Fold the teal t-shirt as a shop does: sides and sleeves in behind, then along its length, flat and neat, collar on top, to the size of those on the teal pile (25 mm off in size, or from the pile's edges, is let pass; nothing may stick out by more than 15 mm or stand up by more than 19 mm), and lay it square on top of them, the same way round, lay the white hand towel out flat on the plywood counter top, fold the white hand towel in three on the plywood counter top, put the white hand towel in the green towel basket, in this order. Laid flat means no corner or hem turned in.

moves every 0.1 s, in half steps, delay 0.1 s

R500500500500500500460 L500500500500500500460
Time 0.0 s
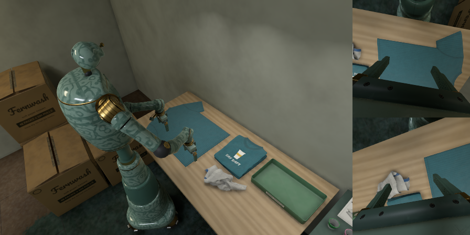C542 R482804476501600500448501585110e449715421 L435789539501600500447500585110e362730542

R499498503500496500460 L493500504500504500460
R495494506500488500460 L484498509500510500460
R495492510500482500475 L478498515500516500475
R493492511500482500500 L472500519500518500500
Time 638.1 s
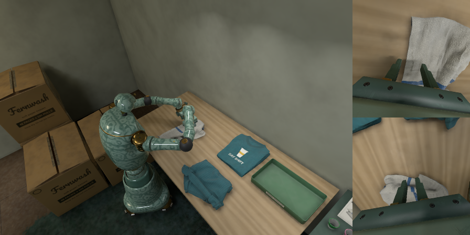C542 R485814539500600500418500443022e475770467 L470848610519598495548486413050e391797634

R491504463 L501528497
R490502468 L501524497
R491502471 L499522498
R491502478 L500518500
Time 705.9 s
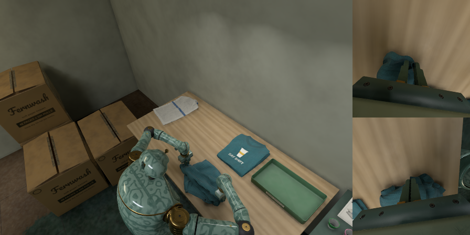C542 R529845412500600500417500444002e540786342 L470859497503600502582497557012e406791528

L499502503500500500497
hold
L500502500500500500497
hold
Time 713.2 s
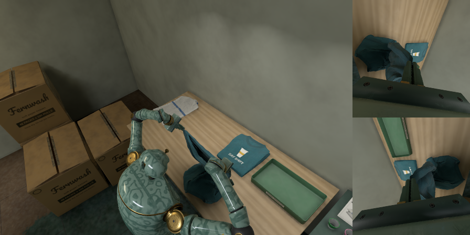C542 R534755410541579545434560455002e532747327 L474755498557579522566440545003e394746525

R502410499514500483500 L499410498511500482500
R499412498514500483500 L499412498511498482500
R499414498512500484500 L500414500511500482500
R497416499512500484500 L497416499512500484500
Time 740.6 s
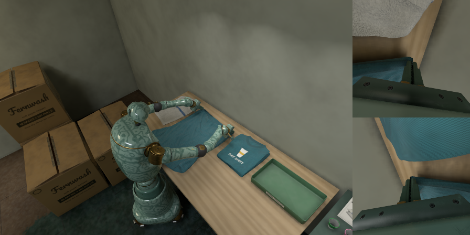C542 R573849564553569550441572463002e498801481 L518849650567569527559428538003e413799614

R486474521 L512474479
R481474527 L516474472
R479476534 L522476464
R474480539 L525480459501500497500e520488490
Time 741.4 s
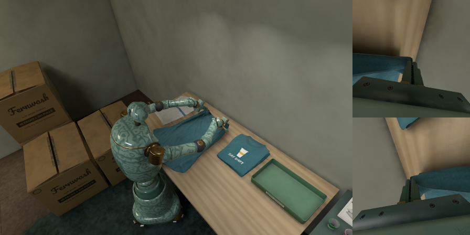C542 R563842579553569550441572463002e495797492 L527842635568568526558428537003e420796607

R474522537503498501500 L524522461
R478524532 L520524469
R482524524 L515524474500502500500
R487524519 L511524480
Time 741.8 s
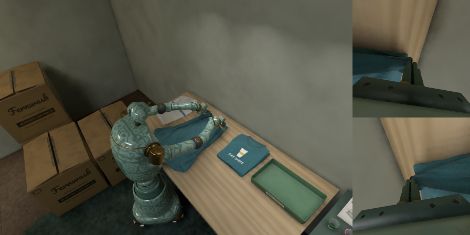C542 R559847587551569552441572463002e490799500 L532847627569568525558428537003e425798599

R490524514502498499500 L510522484499502498500
R491522511 L507522487
R492518507 L505518490
R495510504 L503510495
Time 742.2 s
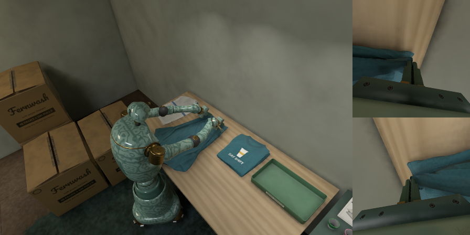C542 R557853590551568553441572463002e487800504 L534853624569568524558428537003e429799592

hold
hold
hold
hold
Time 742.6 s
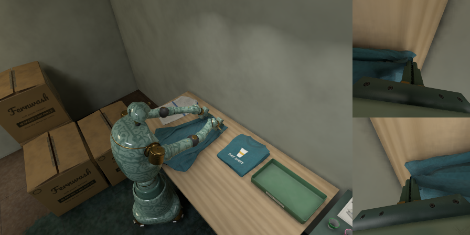C542 R556854590551568553442572463002e486801505 L535854624569568524558428537003e429799591

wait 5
R502498493 L492498507498500501500
R507498487501500502500 L486498515
R506498486 L484500517
R504498486 L486500515
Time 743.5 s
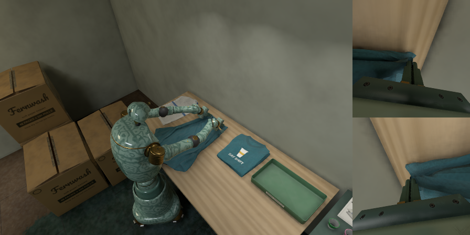C542 R557854589550569553441572463002e488801502 L533853626569569523559428538003e426800596

R503498491 L490498509
R501498497500498500500
hold
hold
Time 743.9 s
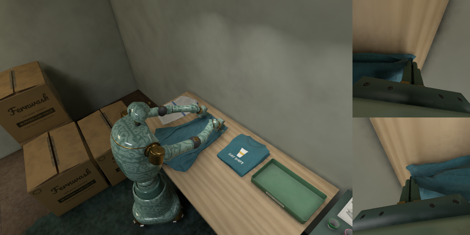C542 R558853587550569553441572462002e489801501 L531854628569569523559428538003e425800598

hold
R497498499500500500520 L498498501500500500519
hold
hold
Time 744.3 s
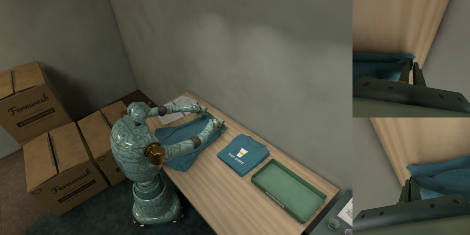C542 R558853587550569553441572462022e489801500 L531853628569569523559428538021e425800599

R497498499 L499498498
R497496499499502498500 L499496498
R497494499 L497494499
R495492497 L496494499
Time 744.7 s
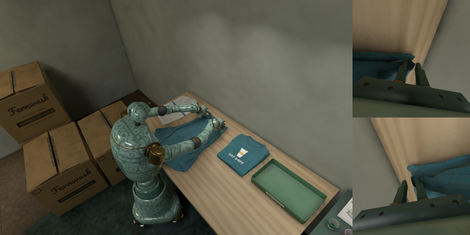C542 R558853587551568552441572463022e489801499 L531853628569569523559428538022e424800599

R492490496498500501500 L495490497501498502500
R489480493497502503500 L490478495499498504500
R486464488495502504500 L483464493499498504500
R481454485495502504500 L476456491500496506500e475480541
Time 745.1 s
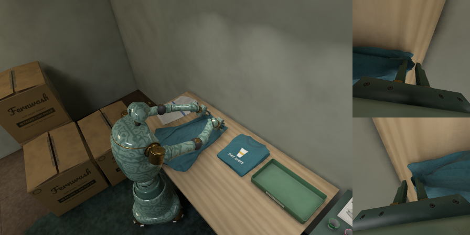C542 R555848585550570550440570462022e492801495 L529848627567570524560430539022e421799604

R480452483495502504500 L474454489500496506500e478476538
R486468490 L483470493
R495488497
hold
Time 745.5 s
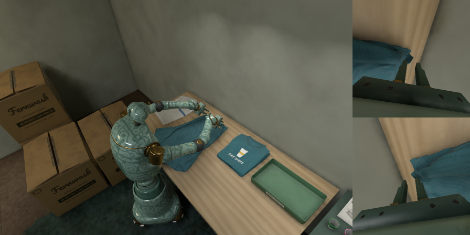C542 R552842583550572548439568461022e495799491 L525842626565572525561431540022e418796610

hold
L499496498
hold
L499496498
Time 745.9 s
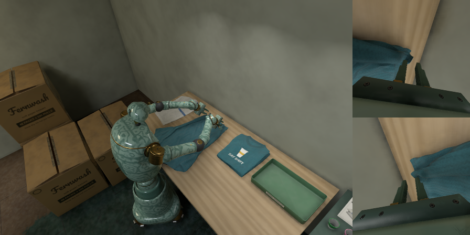C542 R553842583549572548438568461022e495799491 L526842626565572525561431540022e418796610

R498498501
hold
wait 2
R495492489497502503508 L487490500499500503508
R489482478495502504500 L475482499498500507500
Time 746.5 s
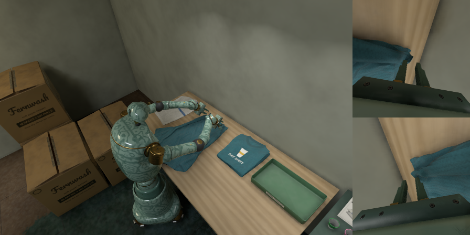C542 R552842583549573548438568460022e495798491 L525842625564572525561432540024e417795611

R487476471495500506500 L467476502497500509500
R485476465494500508500 L463476501495500510500
R484474461492502509500 L458476500495498510500
R483472457490502509500e517480466 L453472502495498512500
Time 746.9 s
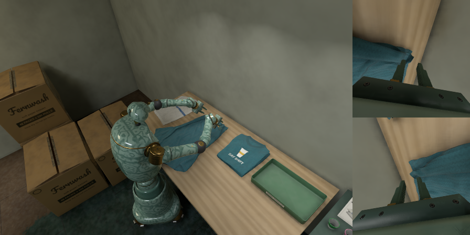C542 R549837576546577544435563458030e499797484 L518837626559577523566437542030e412793617

R481470453490502509500e518476463 L447470504495498512500
R480468448490502509500 L442470503493498513500
R476468443489502512500 L437470505494498514500
R475468441489500512500 L435468506495498516500
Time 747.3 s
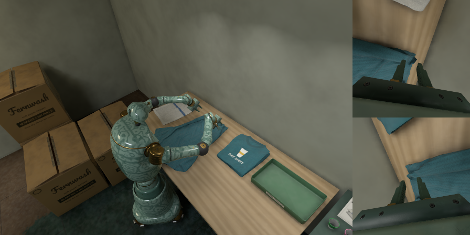C542 R545831566541583538430556455030e502792475 L506830626552583521570445545030e405789624

R474470435489500512500 L429470507495498516500
R473472433487502512500 L425472507493498517500
R472472429488502514500 L421472508493498517500
R471476427488502514500 L421476508493500517500
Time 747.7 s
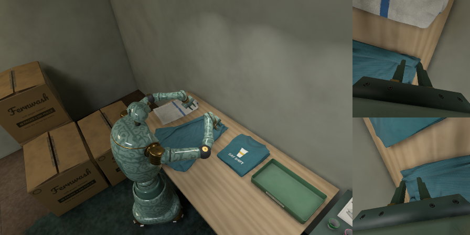C542 R539824552534589530425545452030e505788464 L490824628542589518575455548030e395784630

R473476425488502514500 L419476508493500517500
R472478423486502515500 L415478510493498517500
R471478421486502515500 L414478512493498519500
R472480423487500512500 L416480511493500519500
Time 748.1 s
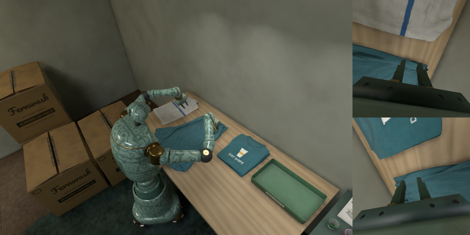C542 R533819535525594522420533449030e506782453 L472819630531594514580467551030e384779635

R473482425487500512500 L416482511493498517500
R473484425487502512500 L418484511492498515500
R474484429489502512500 L420486512492500515500
R477486432489500512500 L424488511494500514500
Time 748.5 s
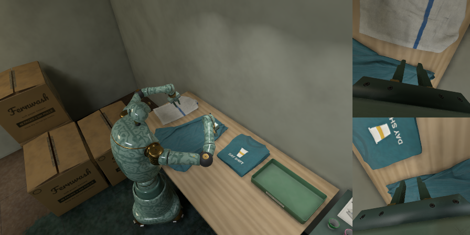C542 R527816519517598513418522447030e504778441 L454816633520598509582479552030e372775637

R479490438491500511500 L432488511496498514500
R480492441491500511500 L436492509495498512500
R482492447492500509500 L444494509495500510500
R484494457494502506500 L452494508497500509500
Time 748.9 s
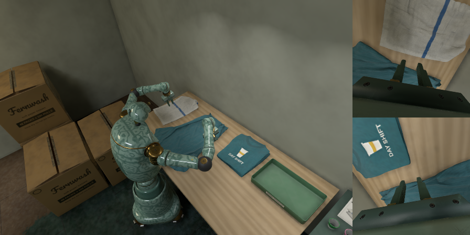C542 R523814506510599507417512446030e501775432 L440814635511599506584488553030e362773638

R490496474 L470496505498500507500
L490498501
hold
hold
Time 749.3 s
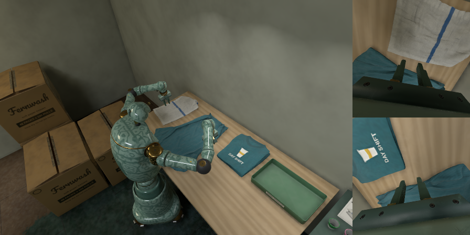C542 R521813501508600505416509447030e500774430 L435813636507600504584492553030e360772638

hold
hold
L500500500
R502500499 L500502500
hold
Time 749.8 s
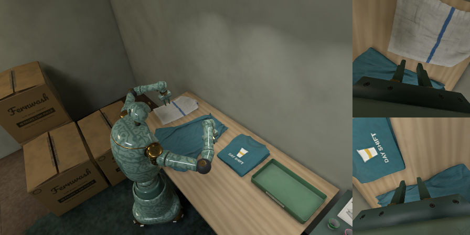C542 R521813501508600505416509447030e501774430 L435813636507600504584492553030e360772638

hold
hold
R479506498498500501500 L491506486500492500512
R460514498499498503500 L485514471498484501500
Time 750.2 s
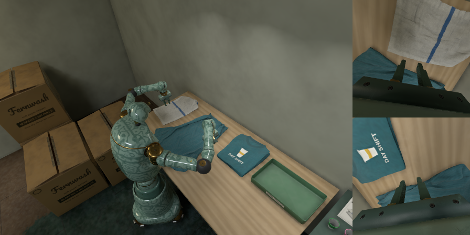C542 R519814501508600504416509447030e500774430 L434814635507600505583492555042e359773638

R449518499 L480518462496482501500
R445520498 L479518458496480501500
R441524499499500503500 L478522457496476501500
R437526499 L477526453497474503500
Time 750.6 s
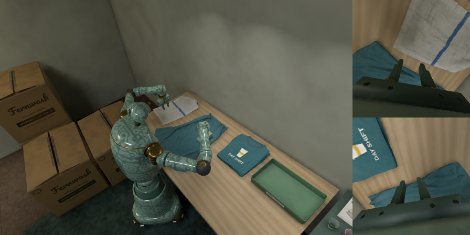C542 R508819501507600504416508446030e500775428 L430819626506600503573494568042e356773638

R435528499499498503500 L476528451497474503500
R434530497497498503500 L476530451494472502500
R434534497497498505500 L476532451494468502500
R437536499 L477534453495468504500
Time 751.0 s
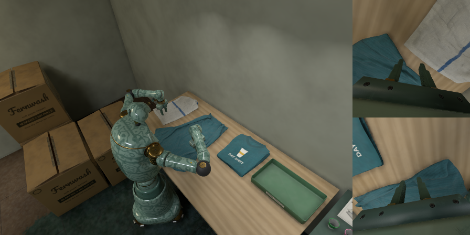C542 R493826501505600502417505445030e500778428 L425826615503600501556498583042e355775638

R439538500499498503500 L478536455495468504500
R443538499499498503500 L479538458494466502500
R449538499499498504500 L482538464494464502500
R456538499 L484538467495464504500
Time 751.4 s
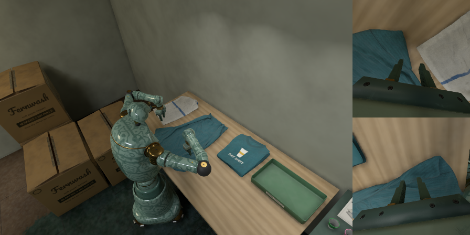C542 R481835501503600501417503444030e501782431 L420834606502600497532502595042e354777638

R464540499499500503500 L487540473495466504500
R472540498497498505500 L489540478496466501500
R481538500 L491538486496466501500
R487538500499498503500 L495538491494470502500
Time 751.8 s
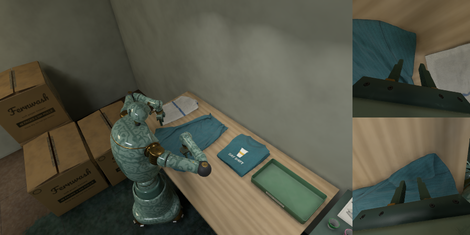C542 R475843501500600500418500443030e501788433 L418843601501600494506506600042e354781638

R494538500 L496536495496480501500e502506499
R497536499 L497536499e504508499
R499532498 L500532500500498500500
R500530500 L499530498
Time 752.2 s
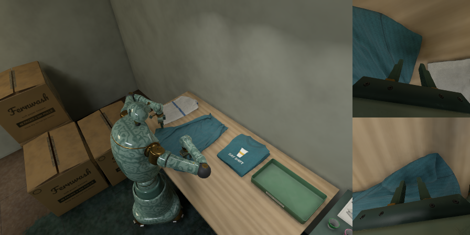C542 R474852500500600500418499442030e500793433 L418851601500600492497508600042e355783637

R500530500 L499530498
R498528501 L498528501
R497522499 L498522501
R499518498 L497518499
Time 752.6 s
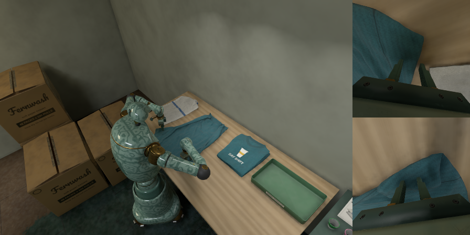C542 R474858501500600500418499442030e499796433 L418858601500600492497508600042e355786637

R500512500 L500510500
L500504500
hold
hold
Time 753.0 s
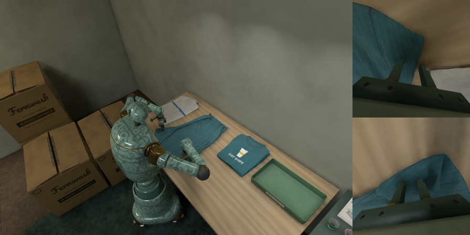C542 R474859501500600500418500442030e498797433 L418859601501600492497508600042e355786637

hold
hold
L500502500
hold
L500502500
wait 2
R500502500500500500497 L500502500500500500497
hold
R499502498500500500497 L500502500500500500497
R499502498500500500497
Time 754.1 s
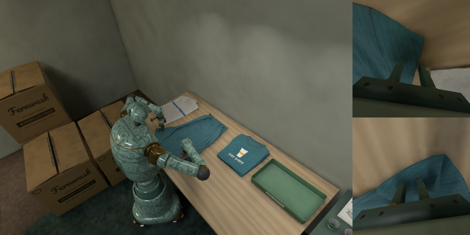C542 R474859501500600500418500442026e498797433 L418859601501600492497508600036e355787637

R500502500498500501497 L500502500502500499497
R500502500498500501497
R500502500500500500497 L501502502501500502497
R500502500500502500497
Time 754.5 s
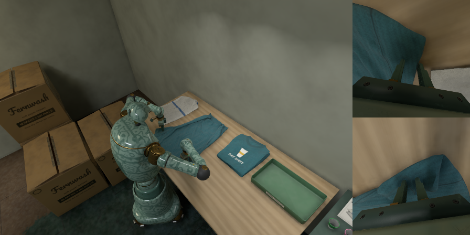C542 R474859501500600500418500442021e498797433 L418859601500600492497508600031e355787637

R500502500500500500497 L500502500500500500497
R500502500500500500497
R497502499500500500497 L498504501502500499497
R497502499500500500497
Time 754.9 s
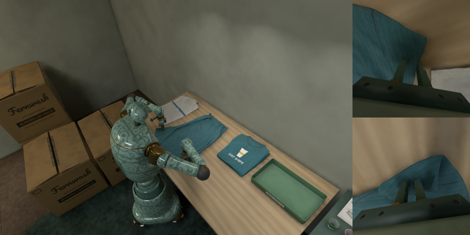C542 R474859501500600500418500443016e498797433 L418859600501600492497508600026e355787637

R500502500500500500497 L499502503500500500497
R500502500500500500497
R500502500498500501497 L500504500503500501497
R500502500498500501497
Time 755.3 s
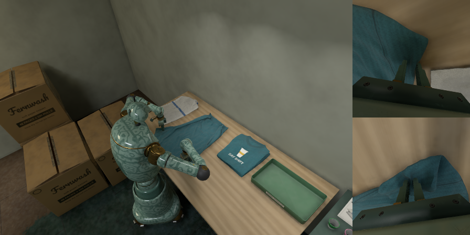C542 R474859500500600500418499442012e498797433 L418859601500600492497508600021e355787637

L500504500500500500497
R500502500500500500497
L499504503500500500497
R500502500500500500497
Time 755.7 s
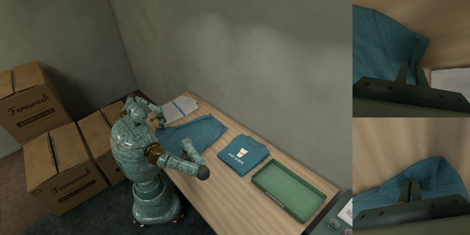C542 R474859501500600500418499442006e498797433 L418859600501600492497508600017e355787637

L499504503502500499497
hold
L500504500501500502497
hold
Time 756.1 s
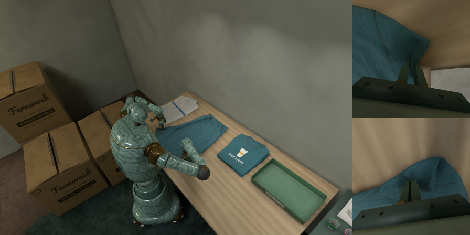C542 R474859501500600500418499442003e498797433 L418859600501600492497508600013e355787637

R500502500500500500506 L499504503500500500497
hold
L498504501502500499497
L500504500
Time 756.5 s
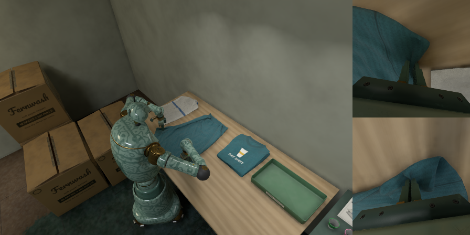C542 R474859501500600500418500442004e498797433 L418859600501600492497508600009e355787637

L501504502501500502497
hold
hold
hold
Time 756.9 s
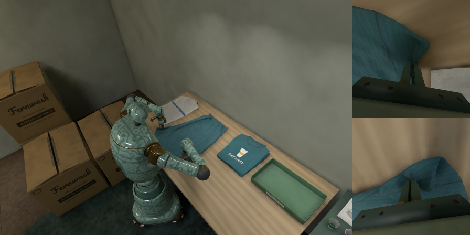C542 R474859501500600500418500442004e498797433 L418859601500600492497508600006e356787637

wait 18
R499490503500502500500
R497478505503506501500
R495470512503506501500
R494464514503506501500
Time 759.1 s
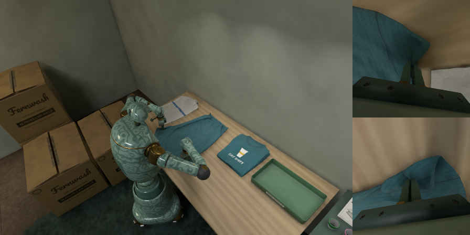C542 R474855502499600501417500445004e499795434 L418859601500600492497508600006e356787637

R491460519503508503500
R489456526503512503500
R484450536503516503500
R477444549504520505500
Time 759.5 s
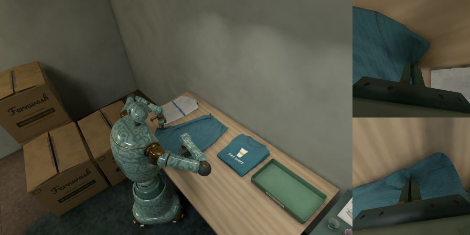C542 R471845508497600504412500453004e502790440 L418859601500600492497508600006e356787637

R472446559504522505500
R468452564504522505500
R468472564504522507500
R466490567506524506500
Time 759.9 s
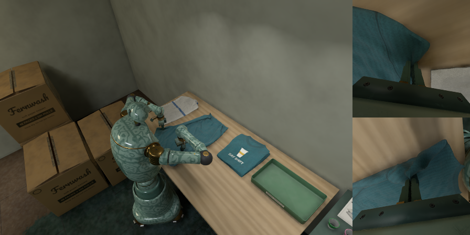C542 R465836521494600507405497468004e506784456 L418859601500600492497508600006e356786637

R465506569506524506500
R464514568504524507500e492522568
R468522564504522507500
R470526559506522506500
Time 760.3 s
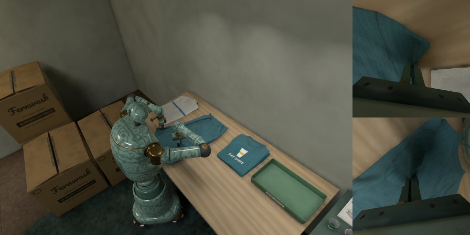C542 R457838536491599511401493486004e504787471 L418859601500600492497508600006e356786637

R474530550504518505500
R479532542501514502500
R483534533501510502500
R485534528501508502500
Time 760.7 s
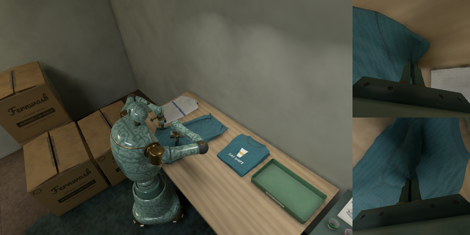C542 R452845546490599513401490497004e501792481 L418859601500600492497508600006e356786637

R490532522501508502500
R493528517500506500500
R494516508502504499500
hold
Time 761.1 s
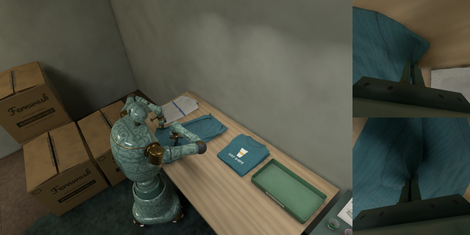C542 R450851549490599514401490502004e499797484 L418859601500600492497508600006e356786637

hold
hold
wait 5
R493506513500498500500
R484512524
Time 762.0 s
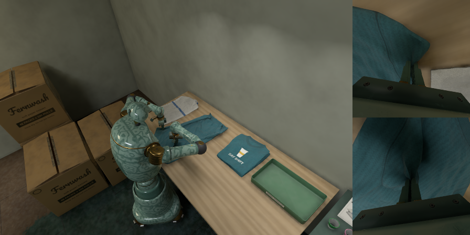C542 R450851550490598515401490502004e498797485 L418859601500600492497508600006e356786637

R479516527497496499500
R479520527497494497500
R484520522497494497500
R488516514497496497500e486516521
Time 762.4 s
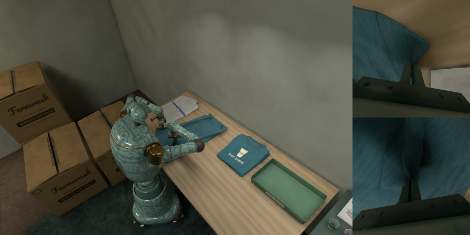C542 R446855555491599512400491498004e494799492 L418859601500600492497508600006e356786637

R494510506e491512511
hold
hold
R498498501500498500500
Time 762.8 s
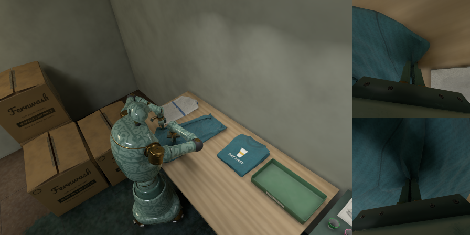C542 R445857557492599511400492497004e493800494 L418859601500600492497508600006e356786637

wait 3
R500500500
hold
hold
R500500500500500500526
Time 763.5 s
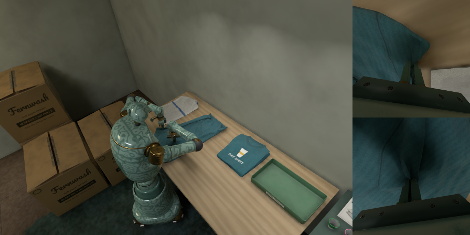C542 R445857557492599511400492496004e493800494 L418859601500600492497508600006e356786637

hold
hold
hold
R500500500502502499500
R500498500
